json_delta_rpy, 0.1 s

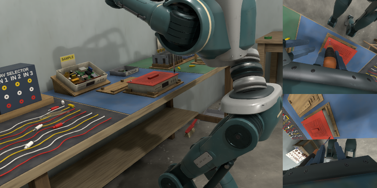R 323 -188 154, -14 57 -81, -16 -82 -55, 32. L 292 -111 204, 0 0 -100, -23 97 0, 29. Base. Camera -387 975 376, 61 -73 -31, -79 -61 -8

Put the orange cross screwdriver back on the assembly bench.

{"right": {"position": {"x": 3.5, "y": 4.9, "z": 3.5}, "rotation": {"roll": -4.3, "pitch": 2.2, "yaw": -4.0}, "grip": 0.32}, "left": {"position": {"x": 6.6, "y": 6.1, "z": 6.3}, "rotation": {"roll": -1.5, "pitch": 0.5, "yaw": -1.8}, "grip": 0.00}}
